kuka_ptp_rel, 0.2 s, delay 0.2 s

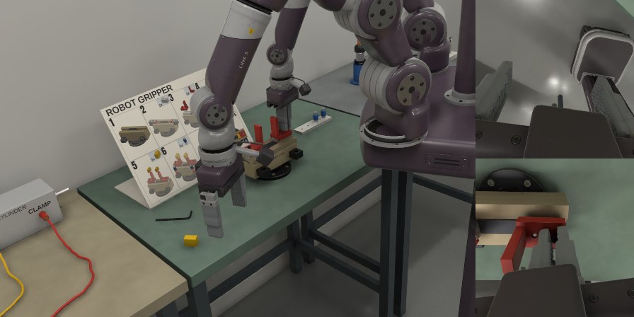R joints -8 27 38 93 -1 22 22, 428 -137 120, 2 -1 -100, -21 -98 0, 8. L joints 43 22 19 108 0 31 -43, 323 433 207, 0 0 -100, 0 -100 0, 94. Torso joints 837. Base. Camera -99 1131 764, 42 -77 -47, -90 -42 -12

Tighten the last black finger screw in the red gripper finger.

R: PTP_REL {A1 -0.01, A2 0.09, A3 0.10, A4 -0.42, A5 -0.48, A6 0.43, A7 25.33}
R: GRIP(0.0)
